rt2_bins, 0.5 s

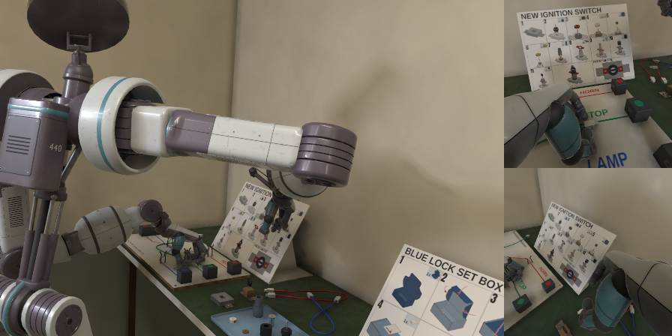R 488 -395 1003, -4 32 -95, 99 -13 -9, 16, tips 24 33 134, 26 84 135, 9 55 92. L 539 -88 812, -18 -40 -90, -90 44 -1, 10, tips 24 -37 133, 26 -80 135, 8 -55 93. Base. Camera -975 -980 1481, 90 41 -17, 42 -91 6

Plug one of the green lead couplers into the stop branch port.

0 128 128 128 128 128 128 222 128 128 128 128 128 128 128 128 128 129 127 125 128 128 128 234 128 128 128 128 128 128 128 128 128 128 128 128
